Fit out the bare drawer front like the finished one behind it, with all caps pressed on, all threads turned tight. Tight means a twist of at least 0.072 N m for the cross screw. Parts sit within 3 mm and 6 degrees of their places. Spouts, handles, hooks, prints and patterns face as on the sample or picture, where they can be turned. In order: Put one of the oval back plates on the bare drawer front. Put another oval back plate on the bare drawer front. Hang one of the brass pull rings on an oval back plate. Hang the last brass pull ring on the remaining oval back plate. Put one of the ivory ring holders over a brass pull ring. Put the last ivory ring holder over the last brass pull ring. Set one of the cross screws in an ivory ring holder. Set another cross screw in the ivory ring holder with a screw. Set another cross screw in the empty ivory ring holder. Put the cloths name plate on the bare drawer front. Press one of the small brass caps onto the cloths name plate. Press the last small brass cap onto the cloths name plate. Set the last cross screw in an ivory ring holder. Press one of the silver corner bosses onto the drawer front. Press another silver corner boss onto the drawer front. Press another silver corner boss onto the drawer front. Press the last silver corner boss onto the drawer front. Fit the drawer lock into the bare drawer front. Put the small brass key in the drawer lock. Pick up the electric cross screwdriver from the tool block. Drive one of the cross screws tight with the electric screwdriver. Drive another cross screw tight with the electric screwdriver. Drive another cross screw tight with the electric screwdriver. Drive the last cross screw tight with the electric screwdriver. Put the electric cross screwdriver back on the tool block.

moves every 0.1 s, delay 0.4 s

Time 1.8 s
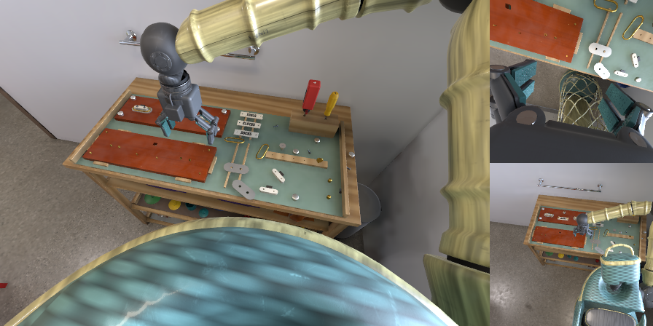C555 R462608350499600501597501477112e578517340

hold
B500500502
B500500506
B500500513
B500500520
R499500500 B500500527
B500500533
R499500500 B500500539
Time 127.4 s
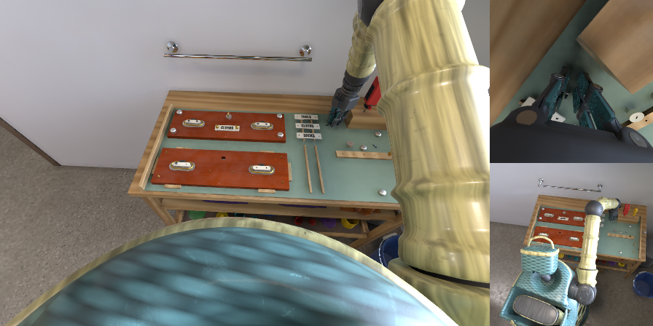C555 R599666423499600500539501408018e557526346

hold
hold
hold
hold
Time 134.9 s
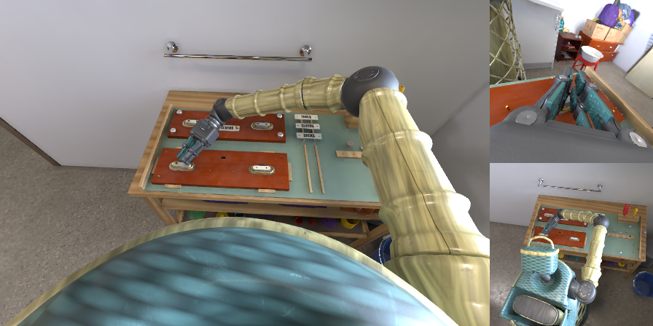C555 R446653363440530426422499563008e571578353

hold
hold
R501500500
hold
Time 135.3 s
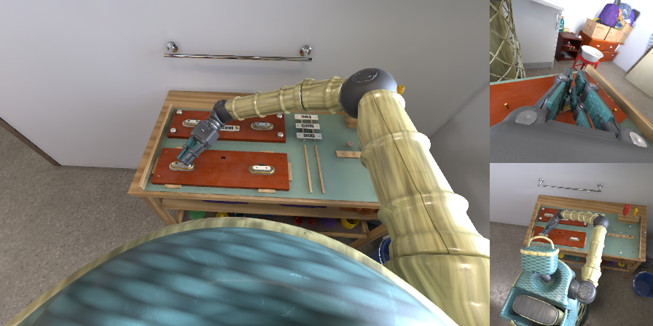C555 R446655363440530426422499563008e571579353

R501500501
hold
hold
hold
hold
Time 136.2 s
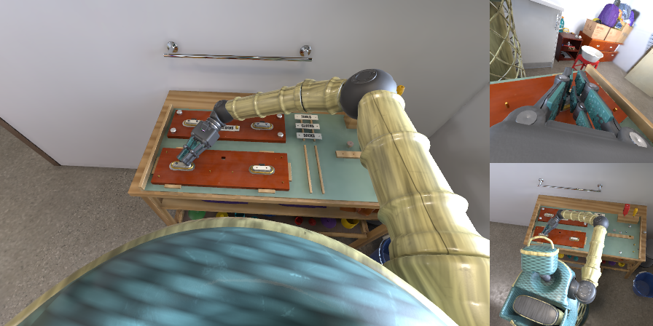C555 R446655363440530426422499563008e571579353

R500501501
R500502501
hold
hold
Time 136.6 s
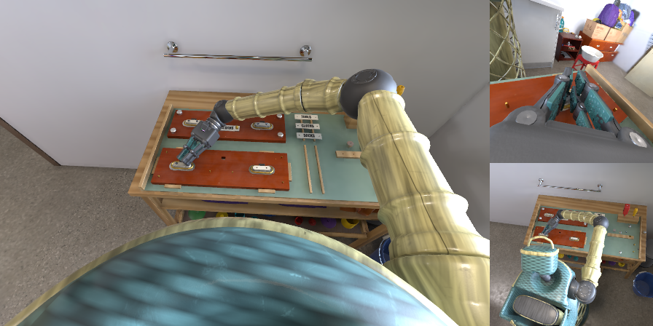C555 R446655363440530426422499563008e571579353

hold
R501499500500500500512
hold
R500500500
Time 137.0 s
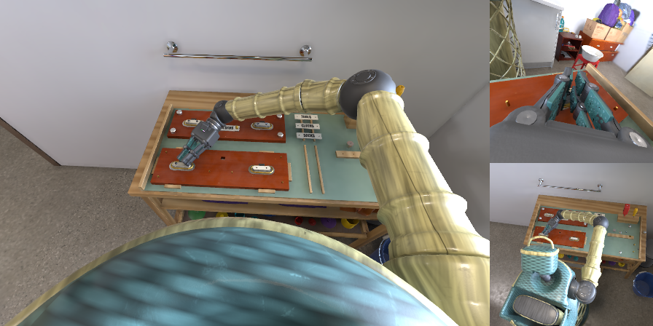C555 R446655363440530426422499563008e571580353

hold
hold
hold
R500492500
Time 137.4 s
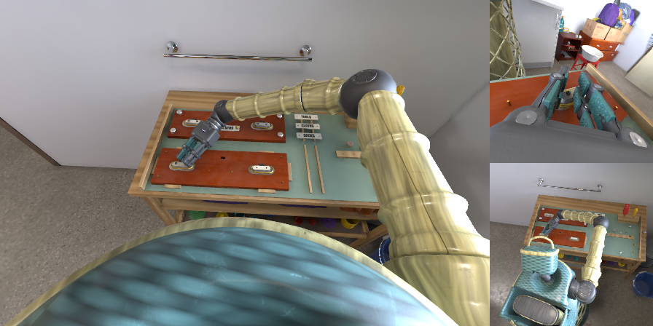C555 R446655364440530426422499563020e571579353

R502485500500501500520
R509482501500501497500
R519484502499502493500
R533490506499504488500
R547497508498505484500
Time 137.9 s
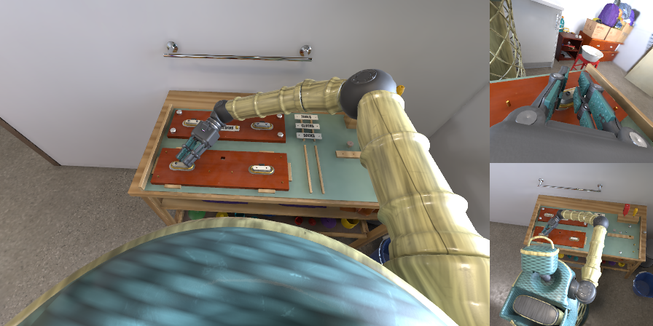C555 R446654363440530426422499563020e571579353

R555500509498507481500
R559501509498508479500e522453490
R560500509498509479500
R560500509498509479500
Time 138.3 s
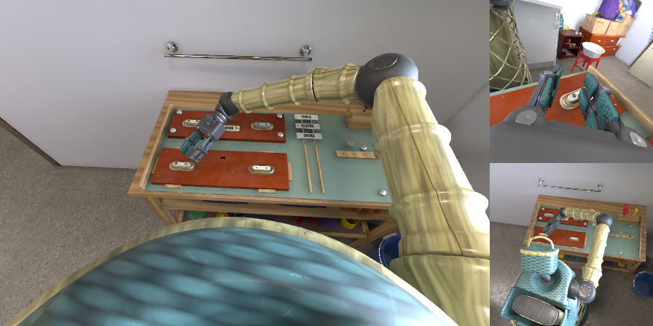C555 R457648365441537429426510566040e581564351

R561500509498510479500
R561500510499511480500
R560501510500511480500
R560501509500512480500
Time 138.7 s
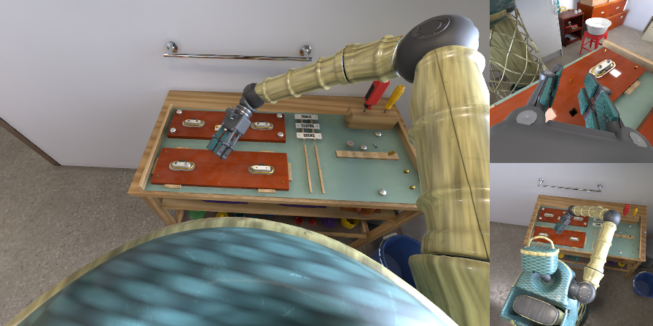C555 R479648369444550434439530574040e589549347

R560501510500513481500
R561501510500513481500e502466485
R561500510501514482500e500468486
R560500510501515482500
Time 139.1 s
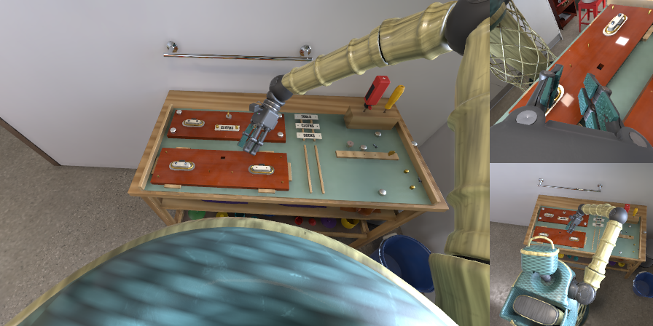C555 R506648372451565442464546581040e596532341

R561501509501515483500
R561501510502515483500
R561501510503516483500
R560500510504517484500
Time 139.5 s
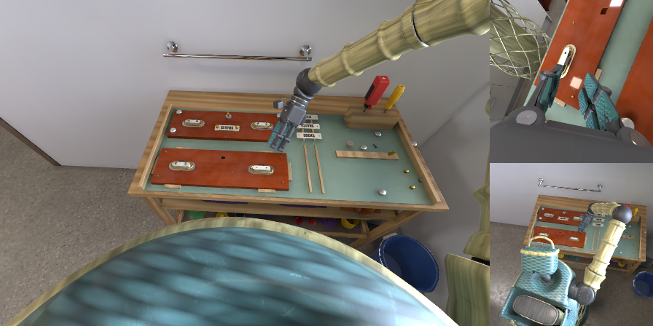C555 R535649377460579453500551586040e600515332

R560500510504517485500
R561500510504517486500
R560501510505518486500e494488494
R560501510505518487500e493490496
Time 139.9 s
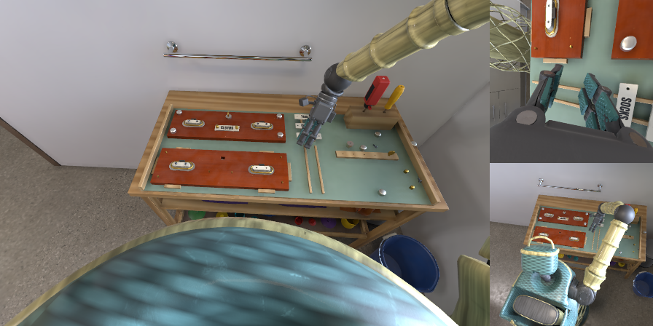C555 R559649380469587462529546584040e600508328

R560500510506519487500e496493497
R561500511506519488500e499495497
R561500510507519489500
R559501510507519490500
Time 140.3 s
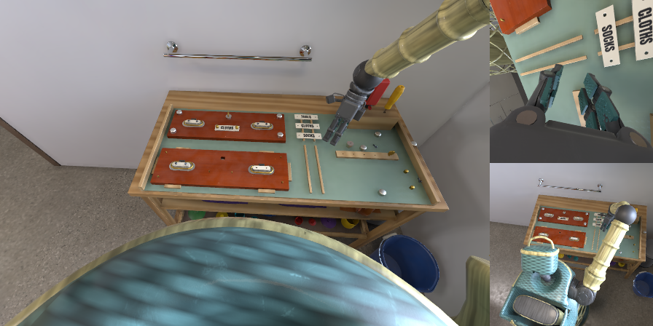C555 R585649385479594475558533574040e600501323

R553503509507517491500
R544507508506514492500
R530516506505509494500
R517524504503505497500
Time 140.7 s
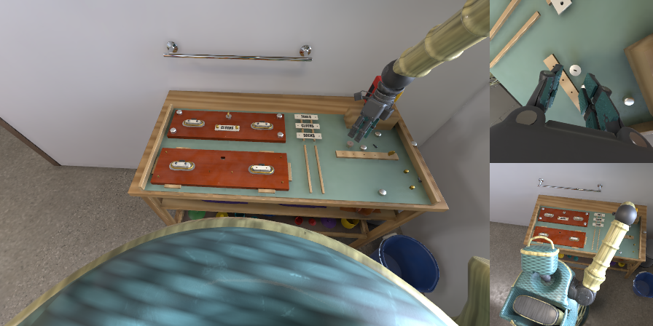C555 R612649389489599488582515556040e601499322

R507522502
R501515501501501499500
R499508500
R499504499
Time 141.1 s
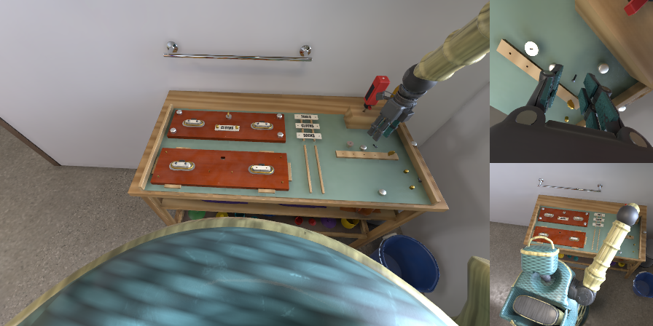C555 R631653392498600498593503538040e603502323

R499502500
hold
hold
hold
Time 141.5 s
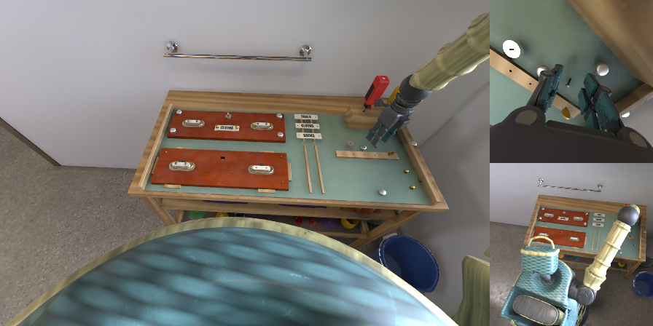C555 R633660392499600500593501536040e605507325

hold
hold
hold
hold
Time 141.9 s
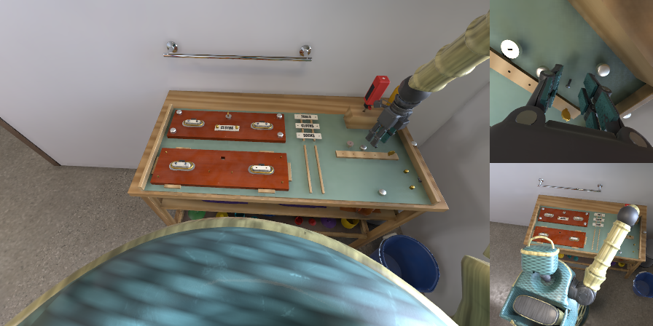C555 R633661392499600500593501536040e605508325

hold
R500500499499501500478
R501502497499504500500
R502503496500506500500
R501504497
R500505499
R499505500
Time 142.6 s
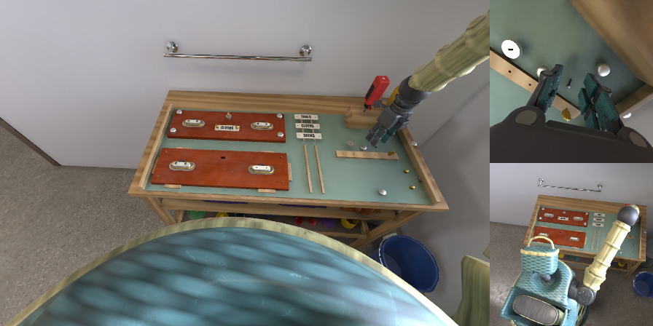C555 R633661392499600499594501534032e604508326

R499505500
R500505500
R500505500
R499505500
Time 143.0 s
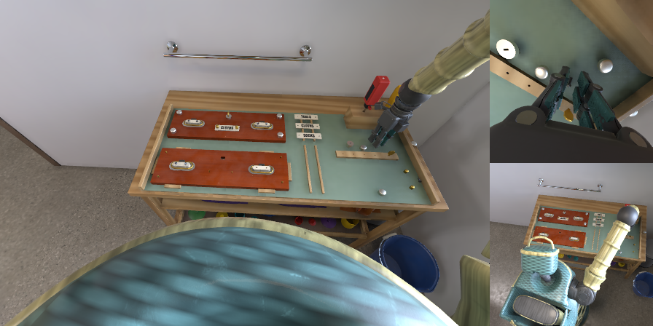C555 R633662391499600499595501530018e605509326

R499504499
R500503499
R500503500
R500503500
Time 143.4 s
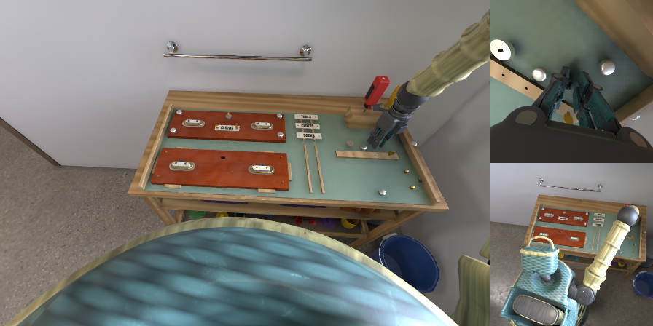C555 R633665391499600499595501530018e605511327

R500500500
hold
hold
R499500500
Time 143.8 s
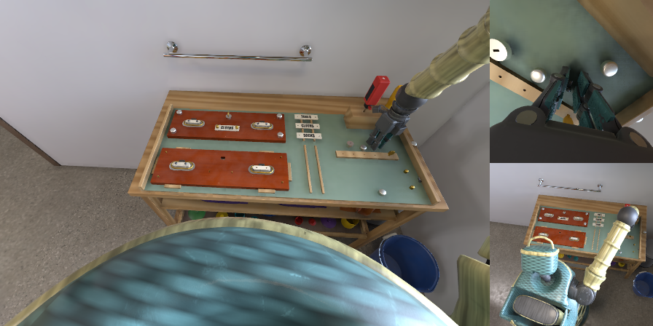C555 R634666391499600499595501530018e605511328

hold
hold
hold
R499500500500500500482
hold
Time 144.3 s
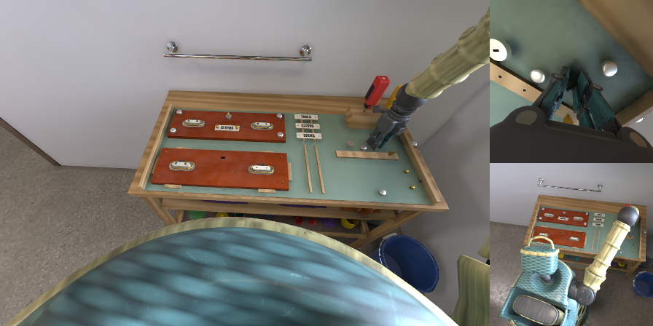C555 R633666391499600499595501530018e605511328

hold
hold
hold
hold
R500491500
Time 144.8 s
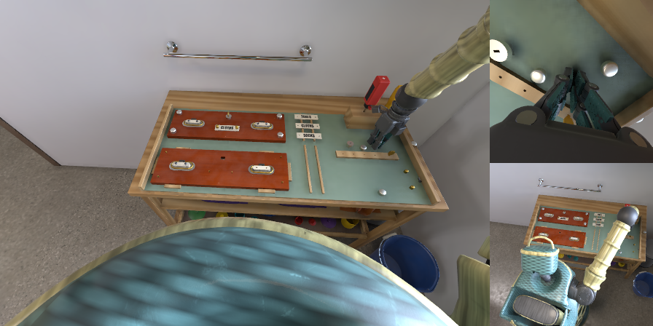C555 R633666391499600499595501530008e605511328

R500483501
R498479505
R496481511
R495493518
R494507519
R497514512
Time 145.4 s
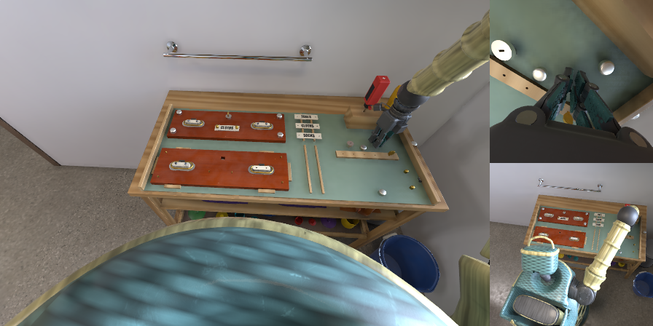C555 R633663391499600499595501530008e605509326

R499512504
R499508499
R499504499
hold
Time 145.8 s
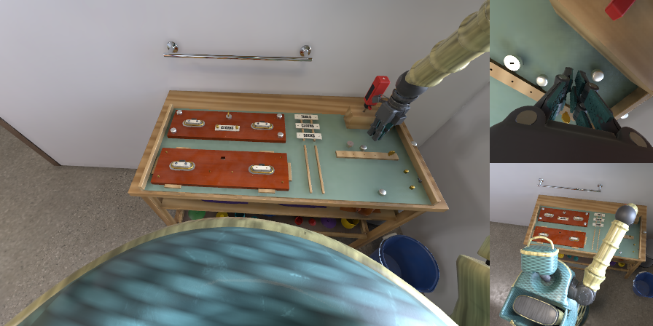C555 R632660398499600499595501530008e602510328

hold
R500500500
hold
hold
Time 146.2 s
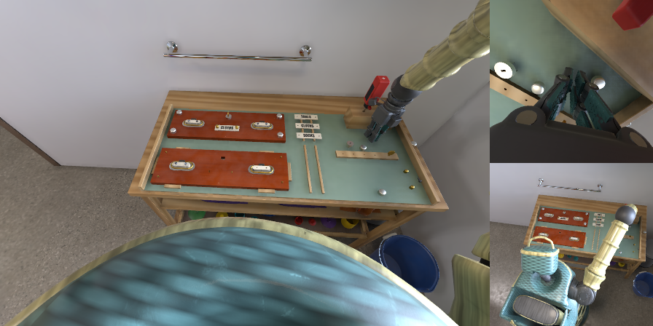C555 R631664399499600499595501530008e603513330

R500502500
R500504500
R500505500
R499504500
R499504500
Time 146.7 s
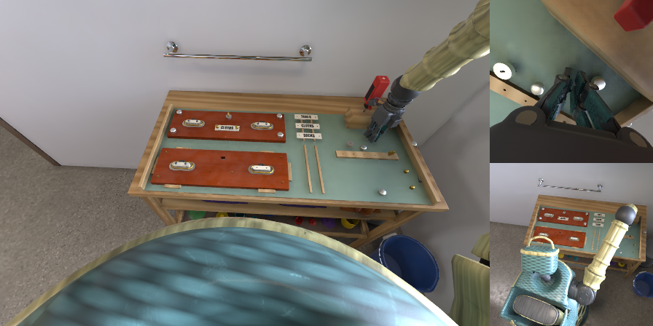C555 R631664399499600499595501530008e603513330

R500504500
R500499500
hold
hold
